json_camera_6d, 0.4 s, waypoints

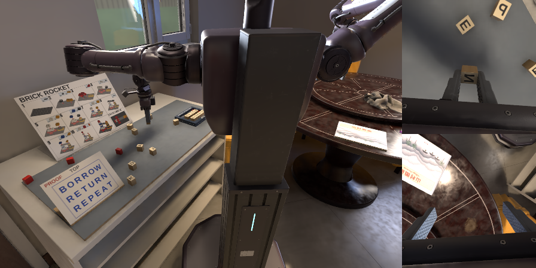R 605 -267 976, 1 85 53, -100 2 -2, 110. L -268 -78 1059, 1 85 53, -19 -52 83, 25. Base. Camera 582, -1 -85 -53
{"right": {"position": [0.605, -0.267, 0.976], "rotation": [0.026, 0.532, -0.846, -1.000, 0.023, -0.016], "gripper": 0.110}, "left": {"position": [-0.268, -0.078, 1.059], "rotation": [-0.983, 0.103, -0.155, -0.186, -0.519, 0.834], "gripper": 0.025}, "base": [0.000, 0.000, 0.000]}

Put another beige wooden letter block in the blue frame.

{"right": {"position": [0.606, -0.266, 0.976], "rotation": [0.026, 0.532, -0.846, -1.000, 0.021, -0.018], "gripper": 0.110}, "left": {"position": [-0.150, -0.126, 1.133], "rotation": [-0.821, 0.309, -0.480, -0.571, -0.432, 0.698], "gripper": 0.000}, "base": [0.000, 0.000, 0.000]}
